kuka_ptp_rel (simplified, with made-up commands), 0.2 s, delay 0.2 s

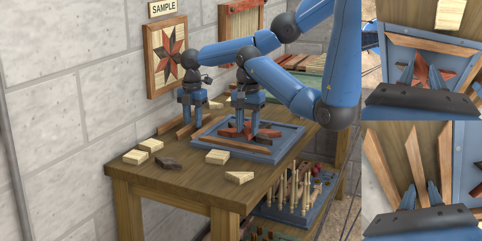R joints -23 47 31 0 -78 -67, 628 16 24, 0 0 -100, -100 1 0, 33. L joints -24 0 111 0 -112 -66, 397 76 62, 0 0 -100, 100 -1 0, 39. Torso joints 724. Base. Camera -103 1246 580, 50 -79 -36, -85 -52 -4

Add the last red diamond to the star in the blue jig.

R: PTP_REL {A1 0.00, A2 -0.13, A3 0.28, A4 0.00, A5 -0.14, A6 0.00}
L: PTP_REL {A1 -0.05, A2 -0.25, A3 -0.64, A4 -0.01, A5 0.90, A6 0.05}
L: GRIP(34.8)
